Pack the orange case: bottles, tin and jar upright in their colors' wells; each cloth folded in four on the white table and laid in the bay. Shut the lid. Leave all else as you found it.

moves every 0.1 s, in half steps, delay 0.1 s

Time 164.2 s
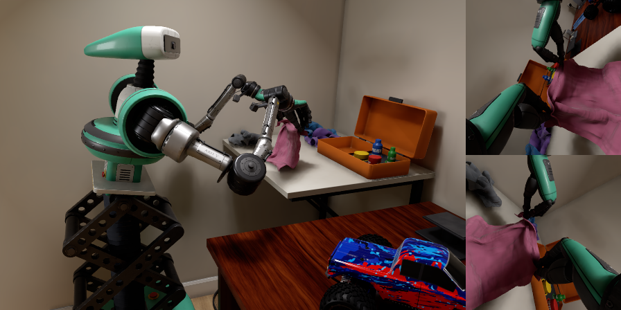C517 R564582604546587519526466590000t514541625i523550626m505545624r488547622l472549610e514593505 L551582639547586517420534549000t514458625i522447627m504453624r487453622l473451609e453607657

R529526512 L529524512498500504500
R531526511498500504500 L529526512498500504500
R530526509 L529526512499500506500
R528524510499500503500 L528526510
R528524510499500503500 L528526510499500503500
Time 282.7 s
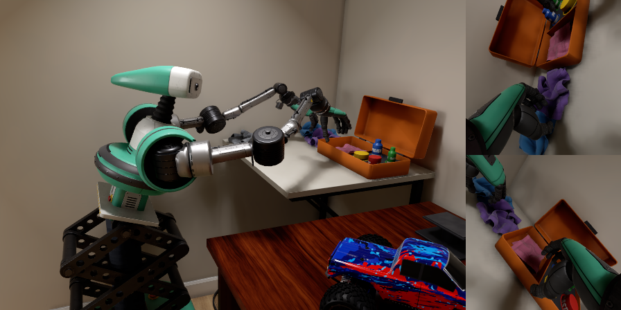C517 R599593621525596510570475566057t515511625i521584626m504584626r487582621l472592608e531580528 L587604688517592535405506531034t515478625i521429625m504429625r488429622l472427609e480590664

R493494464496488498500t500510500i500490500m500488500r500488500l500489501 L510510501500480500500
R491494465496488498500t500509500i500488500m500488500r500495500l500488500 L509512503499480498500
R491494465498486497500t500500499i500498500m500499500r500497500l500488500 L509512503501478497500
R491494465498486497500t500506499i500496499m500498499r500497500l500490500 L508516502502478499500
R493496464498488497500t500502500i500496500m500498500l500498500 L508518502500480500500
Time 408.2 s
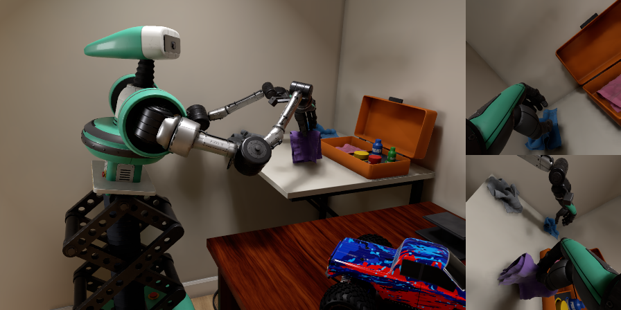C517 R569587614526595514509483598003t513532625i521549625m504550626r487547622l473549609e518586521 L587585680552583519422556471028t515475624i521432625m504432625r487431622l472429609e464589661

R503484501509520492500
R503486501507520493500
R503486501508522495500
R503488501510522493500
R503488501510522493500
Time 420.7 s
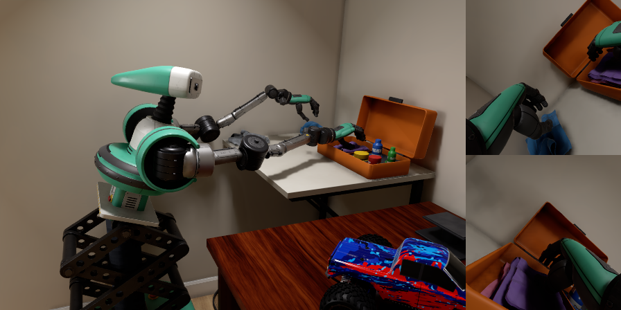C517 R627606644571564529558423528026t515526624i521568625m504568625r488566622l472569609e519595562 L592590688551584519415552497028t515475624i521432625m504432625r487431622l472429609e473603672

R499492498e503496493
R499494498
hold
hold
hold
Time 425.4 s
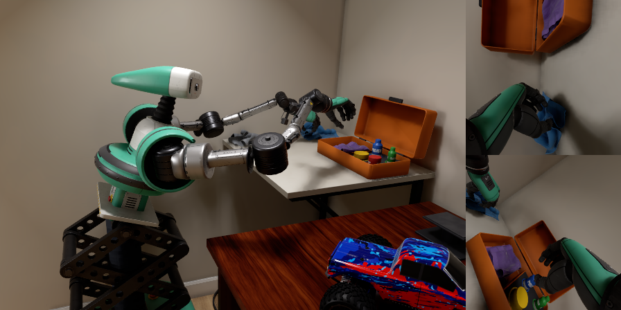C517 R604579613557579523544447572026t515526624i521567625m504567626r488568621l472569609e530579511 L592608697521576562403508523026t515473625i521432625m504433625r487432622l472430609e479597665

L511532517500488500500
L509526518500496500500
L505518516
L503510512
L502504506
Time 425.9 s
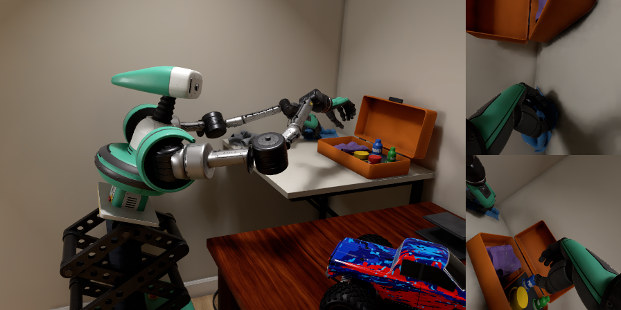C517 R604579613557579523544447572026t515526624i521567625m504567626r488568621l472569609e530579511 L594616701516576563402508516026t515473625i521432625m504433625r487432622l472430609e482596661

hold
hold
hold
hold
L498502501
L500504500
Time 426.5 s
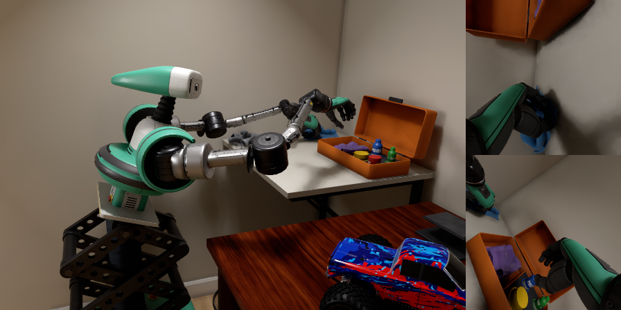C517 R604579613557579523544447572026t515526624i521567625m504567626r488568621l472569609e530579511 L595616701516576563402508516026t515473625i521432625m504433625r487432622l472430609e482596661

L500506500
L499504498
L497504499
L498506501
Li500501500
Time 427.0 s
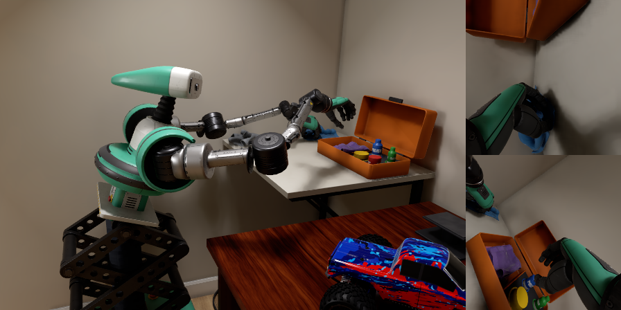C517 R604578613557579523544447572026t515526624i521567625m504567626r488568621l472569609e530579511 L595617701517575563402509516026t515473625i521432625m504433625r487432622l472430609e482597662

L498506501
hold
R500500500
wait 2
L499508503t500494500i500505500m500505500r500505500l500505500
hold
Li500505500m500505500r500505500l500505500
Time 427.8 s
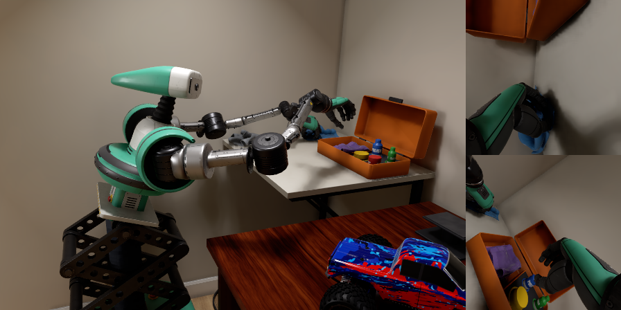C517 R604578613557579524544447572026t515526624i521567625m504567626r488568621l472569609e530579511 L595617701517575563402509516022t515471625i520433626m504435625r487435622l472432609e482597662

Lt500495500i501507500m500505500r500505500l500505500
Lt500495500i501507499m500505500r500505500l500505500
Lt500495500i501508499m500505500r500505500l501505500
Lt500495500i500509499m500505500r500505500l501505500
Lt500495500m500505500r500505500l500505500
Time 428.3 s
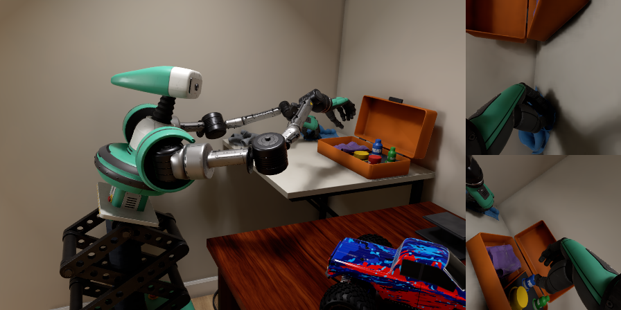C517 R604578613557579523544447572026t515526624i521567625m504567626r488568621l472569609e530579511 L595617701518575563402509516008t515463625i521438626m504443625r487442622l472440609e482597662

Lt500495500i500508499m500505500r500505500l500504500
Lt500494500i501508499m500505500r500506500l500504500
Lt500494500i501508499m500505500r500506500l500505500
Lt500495500i500508499m500505500r500505500
Li500509497l500505500
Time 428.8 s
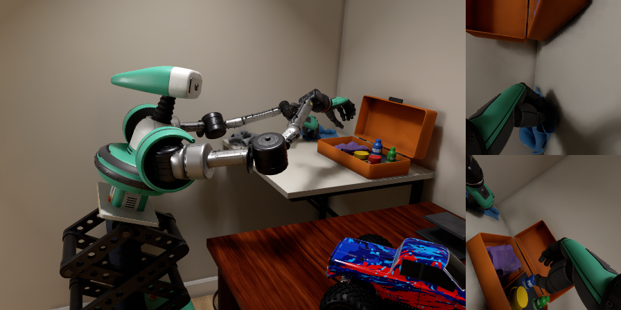C517 R604578613557579524544447572026t515526624i521567625m504567626r488568621l472569609e530579511 L595617701518575564402509516000t515457626i521445627m504450626r487452622l472448609e482597662

L497510502t500493498i500508498m500504499
Lt501488496i499510497m500505498
Lt501487496i499509497
Lt501487496
Lm501504498
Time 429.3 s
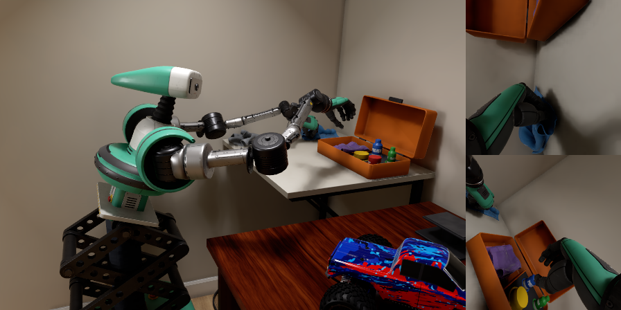C517 R604578613557579524544447572026t515526624i521567625m504567626r488568621l472569609e530579511 L595617701517575564402509516000t514457626i521449626m504452626r487453622l472451609e482597662

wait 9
L498506501
L498502501500500500500
L496496501499502498500
L494488499498504497500
L494482499498506494500
L495480496498506494500
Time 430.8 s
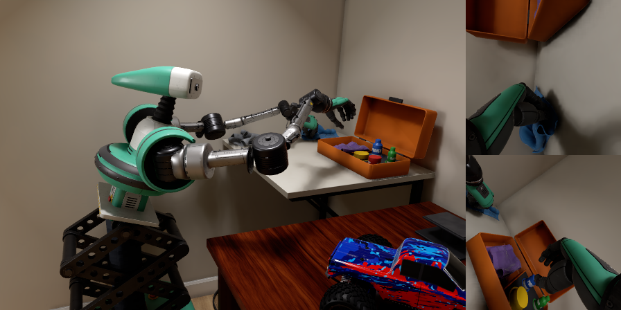C517 R604579613557579523544447572026t515526624i521567625m504567626r488568621l472569609e530579511 L594616701519576563402510517000t514457626i521449626m504452626r487453622l472451609e480598664

L496488498
hold
L500500500
Lt501500499i500501500m500498499r500496500l500496500
Lt500500499i500500499
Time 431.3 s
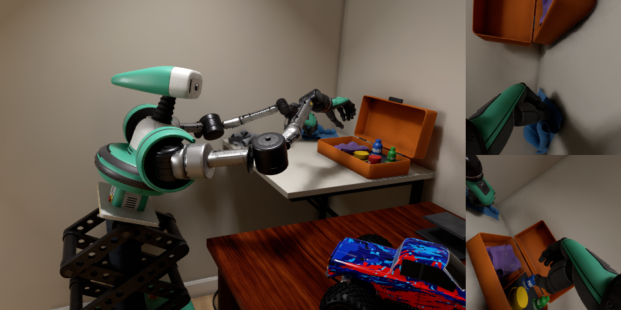C517 R604579613557579523544447572026t515526624i521567625m504567626r488568621l472569609e530579511 L594614701522576562403513520000t515458626i521449626m504452626r487452622l472450609e479599666

Lt500501499i500497501m500496500r500495500l500495500
Lt500507500i501490502m500491501r500492500l499493501
L500498500t500513499i501486500m500487500r500487500l500488501
L500496500502500499500t500514499i500486500m500488499l500487500
Lt500509499i499489499m500490499r500491500
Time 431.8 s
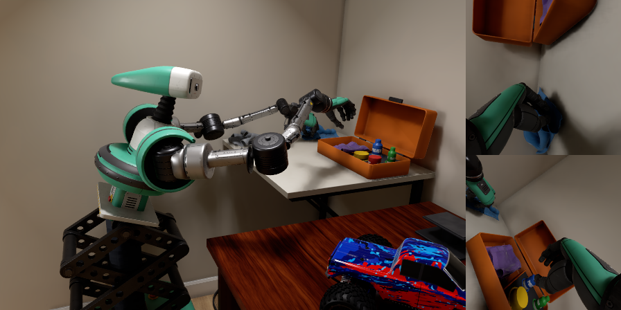C517 R604579613557579523544447572026t515526624i521567625m504567626r488568621l472569609e530579511 L594613701523575562403513520012t514467625i522441627m504440626r487440622l472439610e479599666

L497496499i499494499r500494500l501494499
hold
Li500500499
Ll500499500
L500498500
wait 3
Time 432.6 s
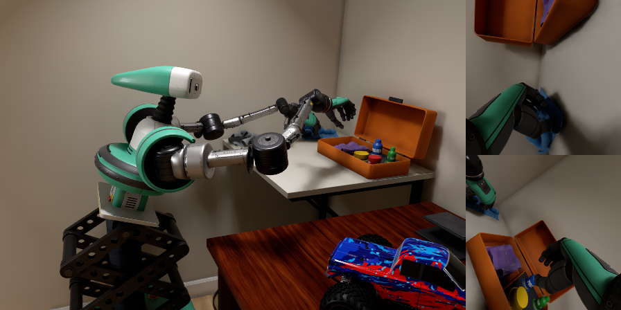C517 R604579613557579523544447572026t515526624i521567625m504567626r488568621l472569609e530579511 L594613701523575562403513520026t515473624i521433625m504433625r487432622l473430609e479599666

L498502501
L497506502500502500500
L496512505
L495516508
L495512508501500497500
L496508505
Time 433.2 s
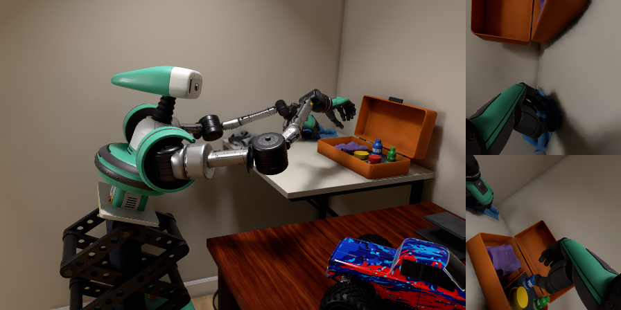C517 R604579613557579523544447572026t515526624i521567625m504567626r488568621l472569609e530579511 L593616702524575562403514521026t515473624i521433625m504433625r487432622l473430609e477601667

hold
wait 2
L500500500
L500504500
L500506500
L500506500
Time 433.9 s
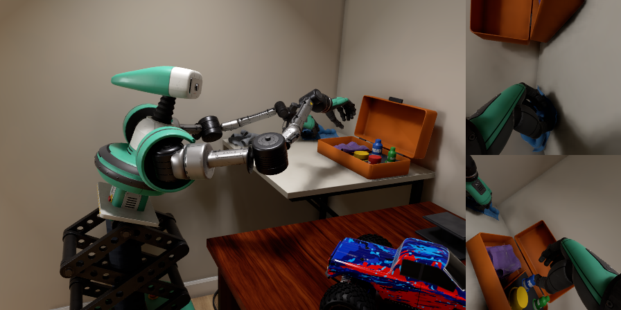C517 R604579613557579523544447572026t515526624i521567625m504567626r488568621l472569609e530579511 L593617702524575562403514521026t515473624i521433625m504433625r487432622l473430609e477602668

L500506500
L500508500t501500500
L498508501
L498508501
L501508502498500501500t503501501
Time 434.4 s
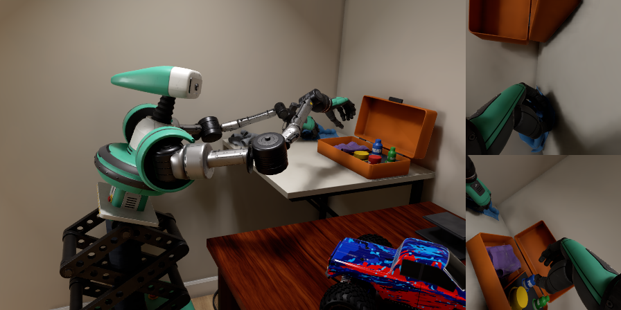C517 R604578613557579524544447572026t515526624i521567625m504567626r488568621l472569609e530579511 L593618702524574562403514521026t513473624i521432625m504433625r487432622l473430609e477603668

L501510502i500501500
Lt504501501
L499510503
Lt505502500
Lt506502500
hold
Lt503496500i500505500m500505500r500506500l500505500
hold
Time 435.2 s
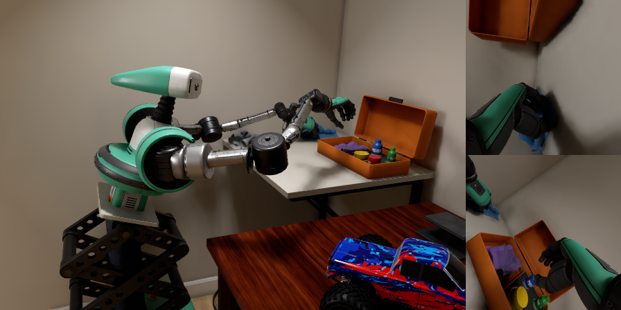C517 R604578613557579524544447572026t515526624i521567625m504567626r488568621l472569609e530579511 L593618702524575562403514521026t513473624i521433625m504433625r487432622l473430609e477602667

Li500506500r500506500l500505500
Lt502496500i500507499m500505500r500506500l500505500
Li501507499r500506500
Lt501497500i501507499m500505500r500506500l500504500
Lt501496500m500505500r500506500l500505500
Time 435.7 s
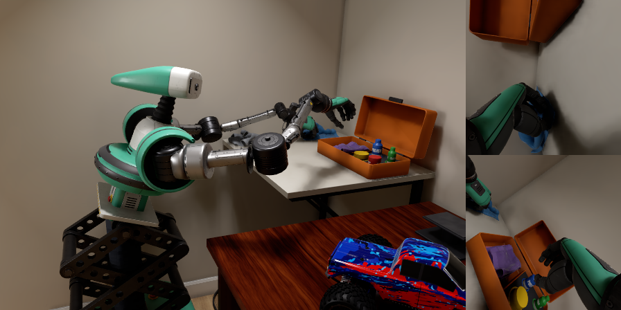C517 R604578613557579524544447572026t515526624i521567625m504567626r488568621l472569609e530579511 L593618702525575562403515521015t514469624i520438626m504440625r487442622l472438609e477603668

Li500507499m500505500r500506500
Lt501496500m500505500r500506500l500505500
Lt501496500i500507499m500505500r500506499l500505500
Lt500496500i500507499m500505500l500505500
Lt500496500i500504499m500505500l500505500
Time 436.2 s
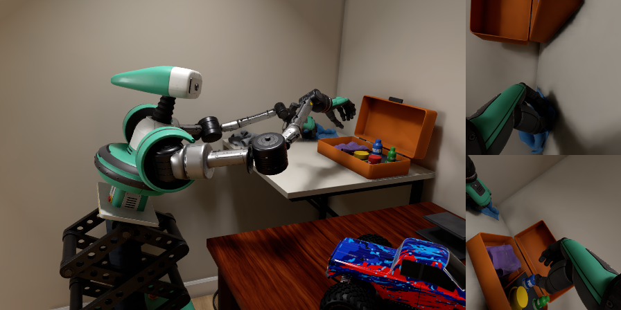C517 R604578613557579524544447572026t515526624i521567625m504567626r488568621l472569609e530579511 L593617702525574562403515521003t515463624i521441626m504448625r487452622l472446609e477603668

Lt500496500i501502499m500505500l500504500
Lt500496500m500503500
Lt500496500
Lt500495500
Lt500494500i500502500
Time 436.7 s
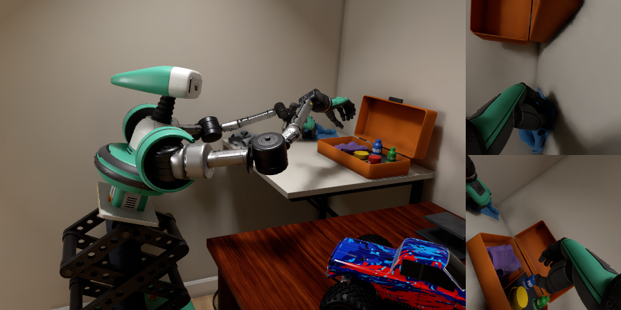C517 R604578613557579524544447572026t515526624i521567625m504567626r488568621l472569609e530579511 L593617702525574562403515521000t515459625i521442626m504453626r487453621l472451609e477603668

hold
Lt500496498i500504499m500502499
Lt501490497i500508498m500504498
L499512503t501488496i500509498
hold
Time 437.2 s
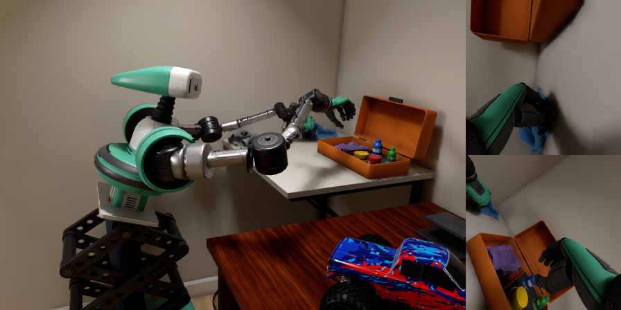C517 R604578613557579524544447572026t515526624i521567625m504567626r488568621l472569609e530579511 L593617702525575562403515521000t515457625i521442626m504453626r487453621l472451609e477603668

hold
L498512504500502500500
hold
L498512504499502498500
L498512504499502498500
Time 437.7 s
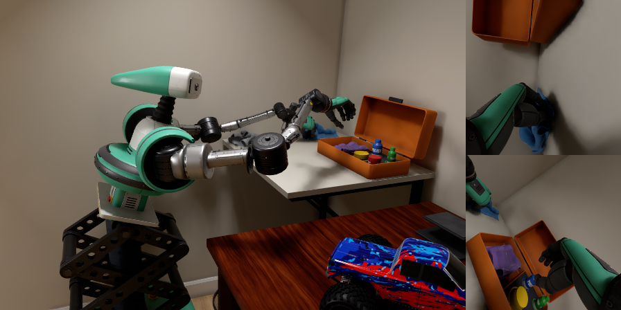C517 R604578613557579524544447572026t515526624i521567625m504567626r488568621l472569609e530579511 L593617702527574562404516522000t515457625i521442627m503453626r487453621l472451609e476603668

L498512504499504498500
hold
L498510504499502498500
L498510504499502498500
hold
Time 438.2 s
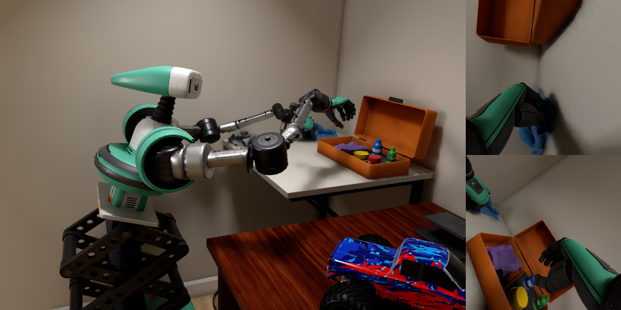C517 R604578613557579524544447572026t515526624i521567625m504567626r488568621l472569609e530579511 L593617702531574561405519525000t515457625i521442627m503453626r487453621l472451609e475605670

L499512503500502500500
hold
hold
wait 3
L500506500498500501500
L501500497499500498500
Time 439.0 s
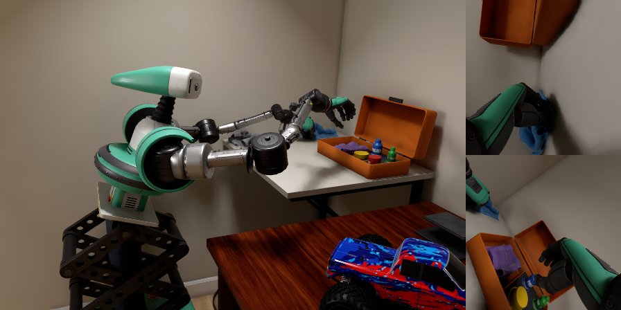C517 R604578613557579524544447572026t515526624i521567625m504567626r488568621l472569609e530579511 L593617702533573560406521526000t515457625i521442627m503453626r487453621l472451609e474606671

L500492493499500498500
L501482487498500497500
L503474479496500493500t500491497i499507497
L504474473493496490500t500493498i499506498m501502499
L505478468493494490500
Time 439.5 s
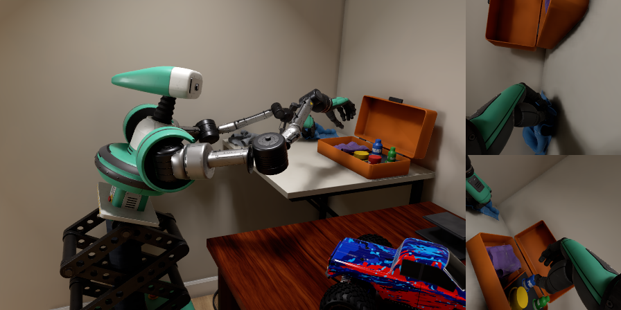C517 R604578613557579523544447572026t515526624i521567625m504567626r488568621l472569609e530579511 L593614698536573558407525525000t515457625i521442627m503453626r487453621l472451609e474607671

L506482465495492489500
L506486465495494489500
L505490471495496492500i500507498
L504494481497496495500
L501500487
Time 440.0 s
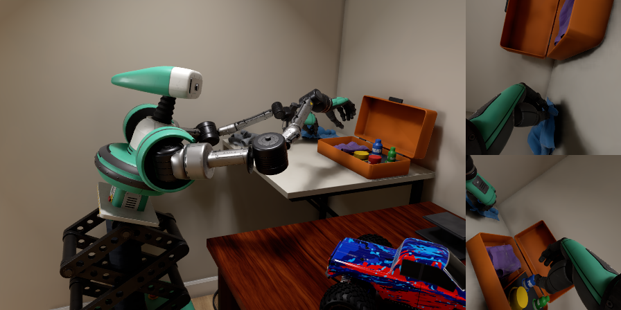C517 R604578613557579523544447572026t515526624i521567625m504567626r488568621l472569609e530579511 L595610690539573556408535519000t515457625i521442627m504452626r487453621l472451609e474609669

L500502493
hold
L500498500499500498500
hold
hold
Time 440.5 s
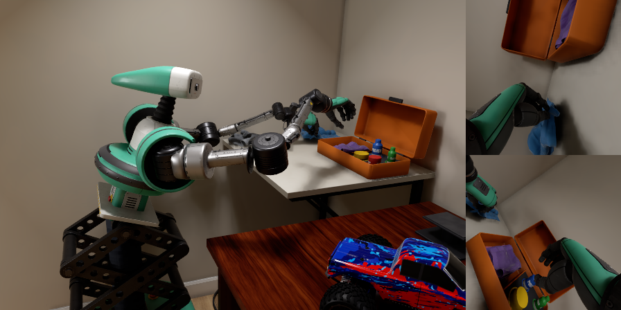C517 R604578613557579523544447572026t515526624i521567625m504567626r488568621l472569609e530579511 L595610689540573556408536518000t515457625i522442627m504452626r487453621l472451609e474609669

L500502500
R500502500 L500504500
R500504500e496494498 Le497486495
Re492486498 Le492476491
Re489476498 L497498499500500500500e491470487
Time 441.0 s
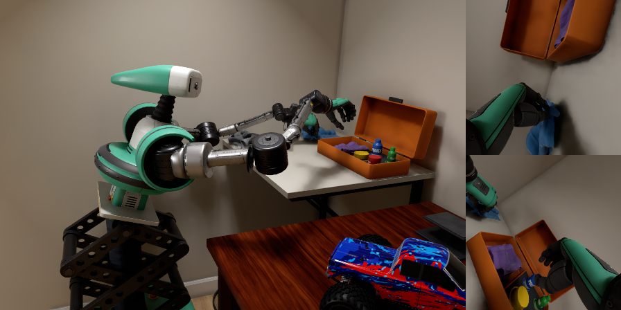C517 R604578613557579524544446572026t515526624i521567625m504567626r488568621l472569609e529578511 L596609689540573556409536518000t515457625i522442627m504452626r487453621l472451609e473607668

R499506498e489478498 Le492472484
Re487474499 Le491464482
Re486470500 Le491458479
Re486468500 Le493456478
Re486470500 Le495456477
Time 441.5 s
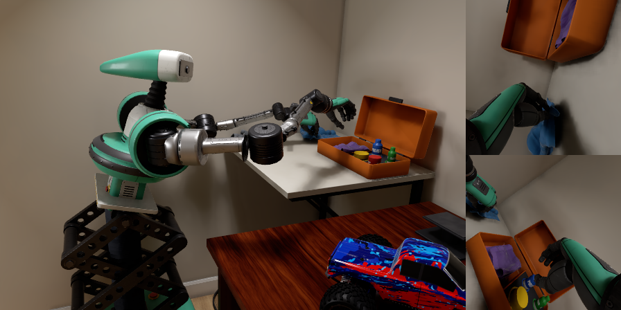C517 R604579613557579524544446572026t515526624i521567625m504567626r488568621l472569609e526570510 L595610689539573556408536518000t515457625i522442627m504452626r487453621l472451609e471597663

R497502499e487472502 Le496456476
Re487472502 L499500498e498456475
R500500500e488474503 Le499458477
Re491478504 Le500462478
R499498498e492484503 L498500501e501470483
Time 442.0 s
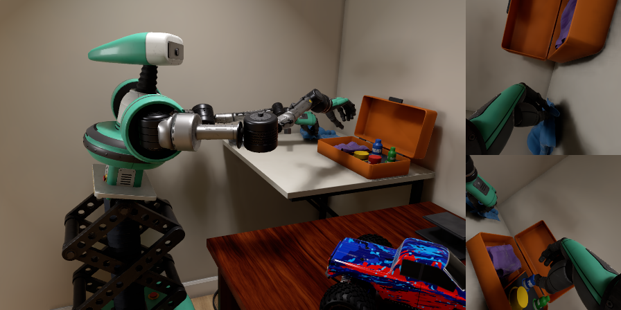C517 R604579613557579524544446572026t515526624i521567625m504567626r488568621l472569609e523563511 L595610689539573556408536518000t515457625i522442627m504452626r487453621l472451609e470585657

R500498500499500498500e494488502 L500498500e501478487
Re497492502 Le500486493
hold
R499498498
hold
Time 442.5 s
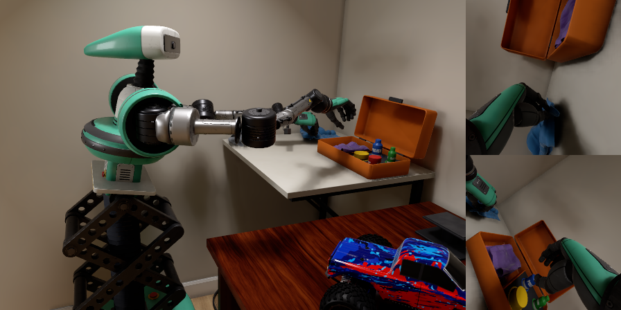C517 R604579613557579523544447572026t515526624i521567625m504567626r488568621l472569609e522561511 L595610689539573556408536518000t515457625i522442627m504452626r487453621l472451609e471582655

hold
hold
R498498501e499508503
Re501526504
R498500501e499544510
Re499552513
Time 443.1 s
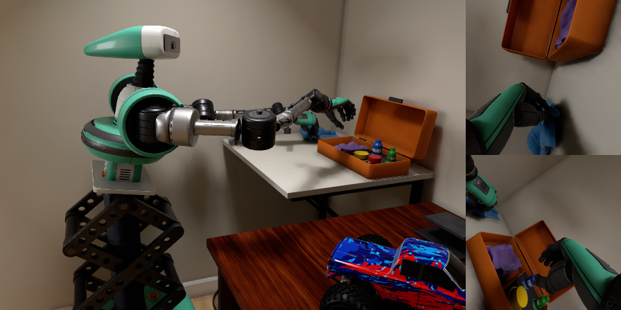C517 R604579613557579523544446572026t515526624i521567625m504567626r488568621l472569609e522566512 L595610689539573556408536518000t515457625i522442627m504452626r487453621l472451609e471582655

R498498501500500500500e495548515
Re494550520
R498498501500500500500e491548523
R498502501e490546525
Re488544529
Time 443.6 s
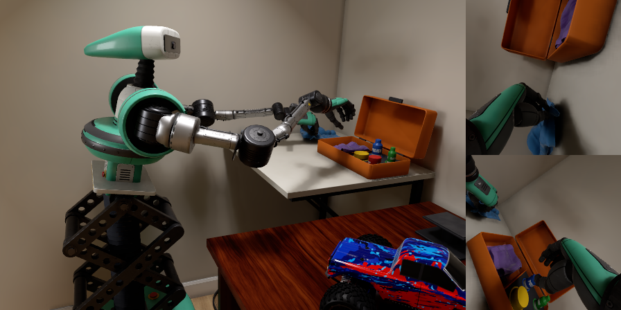C517 R604578613557579524544446572026t515526624i521567625m504567626r488568621l472569609e520579518 L595610689539573556408536518000t515457625i522442627m504452626r487453621l472451609e471582655

R498500501e486544533
Re485542536
R498500501e489528527
R498500501498500501500e496512512
Re499502503
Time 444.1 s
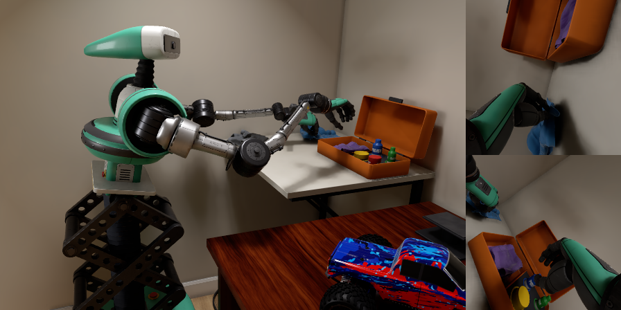C517 R604579613557579524544446572026t515526624i521567625m504567626r488568621l472569609e517587524 L595610689539573556408536518000t515457625i522442627m504452626r487453621l472451609e471582655

R499500498500500500500
R500496500
hold
R497498499 L499498498
R495498492498498501500 L494498494500498500500
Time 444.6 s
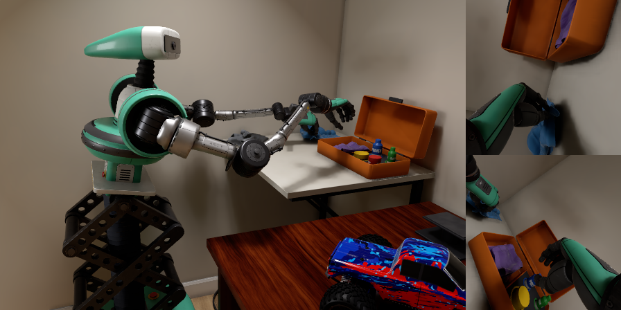C517 R604579613557579523544446572026t515526624i521567625m504567626r488568621l472569609e517588525 L595610689539573556408536518000t515457625i522442627m504452626r487453621l472451609e471582655

R493498483498496504500 L489498490498498501500
R490498473498492504500 L484498487497498502500
R484498465497490507500 L479498483494496502500
R481500453494488509500 L474498474492494503500
R478498445493488512500 L469496470493494504500
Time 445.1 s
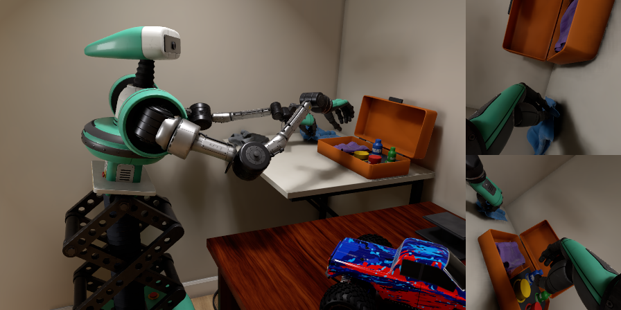C517 R601579605552582524541451577026t515526624i521567625m504567626r488568621l472569609e517588517 L590610684536576554407535513000t515457625i522442627m504452626r487453621l472451609e466587659

R476500442493486512500 L466496467493494504500
R476500442493484512500 L466496467491494504500t500492498
R476500442493484512500 L468498466491494504500t500491497
R476500442493486512500 L470498465492494505500t500490497i499508497m500503498
R476502442493486512500 L471498464492494505500t500492497
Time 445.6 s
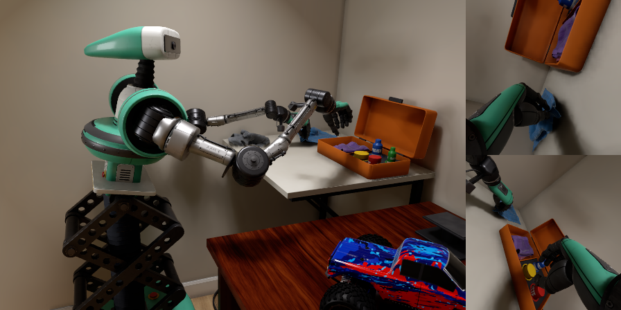C517 R595579591541588525536459584026t515526624i521567625m504567626r488568621l472569609e516588507 L582609676531581550406533506000t515457625i522442627m504452626r487453621l472451609e462593661

R476502442494486513500 L471498464491494504500t500493498i499507498
R477504443494484513500 L470498462491494504500m500502499
R477506443496484512500 L470500458492494505500
R477508443499484510500 L469500453493494504500
R477510443500484512500 L470500450493494504500
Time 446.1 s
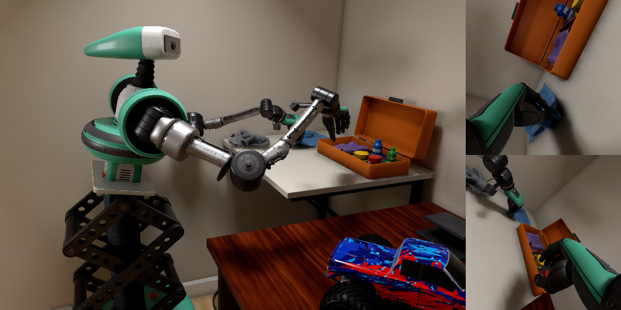C517 R588581575529592526527466590026t515526624i521567625m504567626r488568621l472569609e514588498 L574610665526586545404529498000t515457625i522442627m503453626r487453621l472451609e459597661

R477516443500484512500 L470498450493494504500
R477518443500486512500 L472500449492492505500
R477520443500486512500 L472500447492492505500
R479520447499484510500 L475500447493494504500
R482518454499486510500 L480500455495496503500
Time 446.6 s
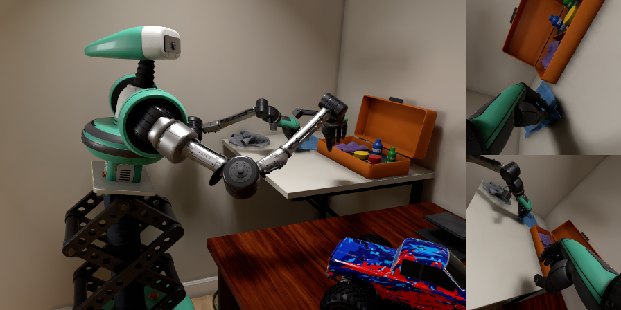C517 R581586558515594530516468594026t515526624i521567625m504567626r488568621l472569609e510589487 L565610650519590540404525490000t515457625i522442627m503453626r487453621l472451609e458602658

R485514467500490507500 L485500467495496503500
R490510478499494506500 L489500476
R493508486498496504500 L493500486
L498500494499500503500
hold
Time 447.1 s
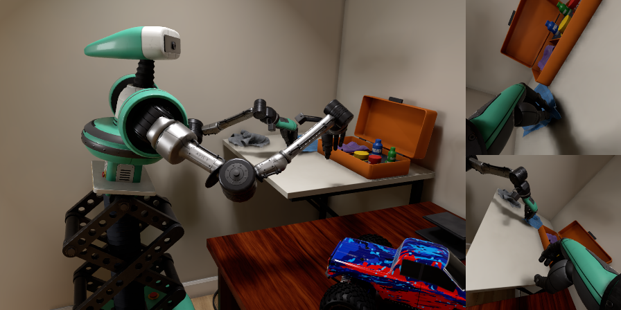C517 R579589553509595530512469594026t515526624i521567625m504567626r488568621l472569609e508590485 L563610644517591538404524488000t515457625i522442627m503453626r487453621l472451609e459603656

hold
L497498499
L493498493499500498500
L488500486e493502504
L484500479
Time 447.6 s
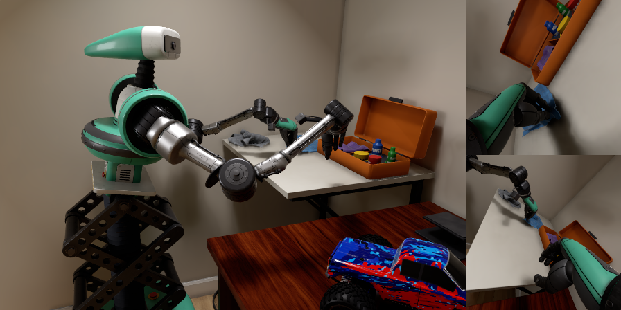C517 R579589553509595529512470595026t515526624i521567625m504567626r488568621l472569609e508590485 L562610643517591537404523487000t515457625i522442627m503453626r487453621l472451609e459603655

L479500471501500497500
L474502460
L471500452501500497500
L472500447
L477502446499502498500
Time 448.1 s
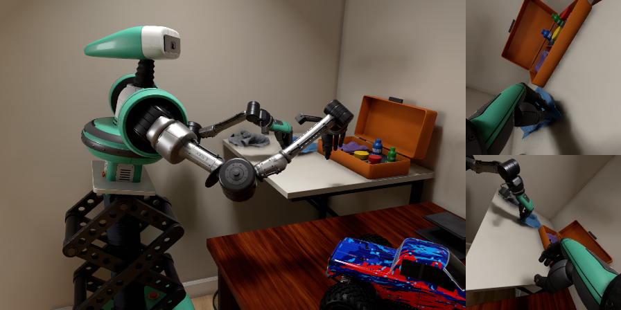C517 R579589553509595529512470595026t515526624i521567625m504567626r488568621l472569609e508589485 L556610633519591538404525488000t515457625i522442627m503453626r487453621l472451609e457606654

L483502444501502497500
L488502446
L493502442502502496500
L497502440504502495500
L497504437505502497500
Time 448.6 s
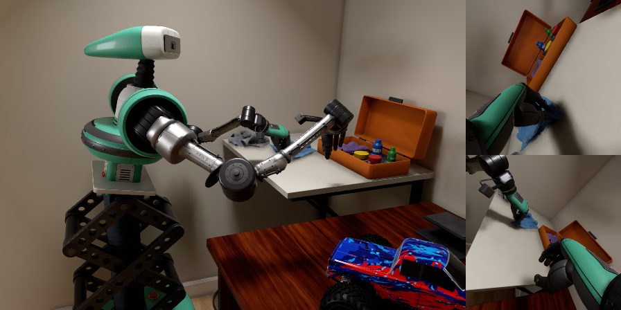C517 R579589553509595529512470595026t515526624i521567625m504567626r488568621l472569609e508589485 L552611616523589538405529490000t515457625i522442627m503453626r487453621l472451609e459609647

L501504440505502497500
L507504441505502497500e518494469
L509506441507502496500e520490468
L509506441508504497500
L510506443507506500500
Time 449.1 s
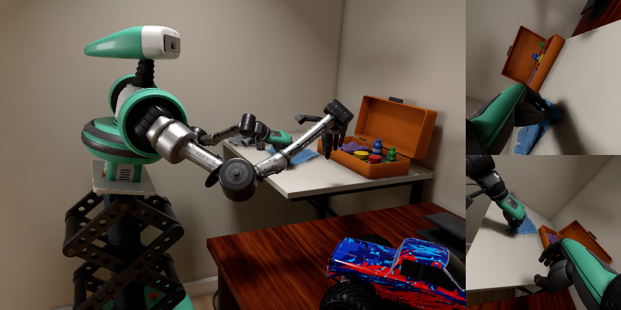C517 R579589553509595529512470595026t515526624i521567625m504567626r488568621l472569609e508589485 L554613602526587542406532493000t515457625i522442627m503453626r487453621l472451609e463608640

L510506450507504500500e521482474
L511506462504504499500e523474487
L508504476503502501500e519476497
L505502485503502501500e513484498
Le506492501
